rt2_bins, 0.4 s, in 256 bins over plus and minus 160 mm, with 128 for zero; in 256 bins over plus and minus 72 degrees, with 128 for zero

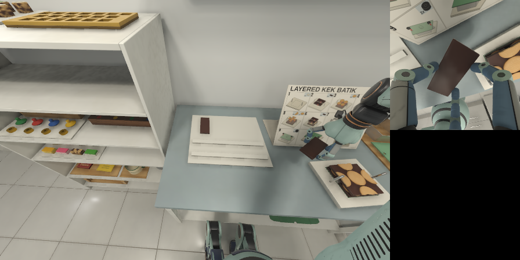R 381 -263 948, 0 2 -100, -80 -60 -1, 69, tips 0 -44 147, 35 22 147, -36 22 146. Base. Camera 59 216 1400, 64 5 -76, 8 -100 0

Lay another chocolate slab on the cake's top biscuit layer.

0 97 42 124 128 128 94 158 128 128 128 128 128 128 128 128 128 128 128 128
